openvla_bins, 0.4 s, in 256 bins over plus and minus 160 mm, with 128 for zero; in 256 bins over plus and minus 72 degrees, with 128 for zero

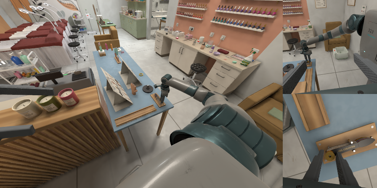R 202 63 935, 0 70 72, 4 -72 69, 33. L -269 35 249, 89 4 45, 34 61 -72, 128. Base. Camera 780, 0 -69 -72

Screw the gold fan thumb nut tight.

128 128 128 128 73 71 67 128 128 128 128 128 128 255 128 128 128
